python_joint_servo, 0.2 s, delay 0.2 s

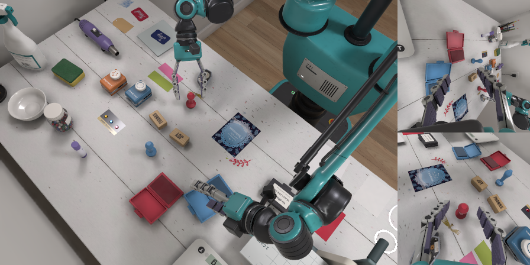R joints 33 42 166 45 85 -85, 499 -267 64, 46 55 -70, 77 -64 0, 70. L joints 2 56 121 48 87 3, 727 13 153, 8 -73 -68, 8 -67 74, 70. Torso joints 112. Camera 888 120 916, -32 -28 -90, -70 72 3
right.servo_j([0.576, 0.729, 2.890, 0.788, 1.484, -1.489])
right.gripper.move(0.070)
left.servo_j([0.034, 0.977, 2.111, 0.829, 1.514, 0.051])
left.gripper.move(0.070)
torso.move(0.112)

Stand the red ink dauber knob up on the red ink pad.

right.servo_j([0.573, 0.730, 2.890, 0.787, 1.483, -1.487])
right.gripper.move(0.030)
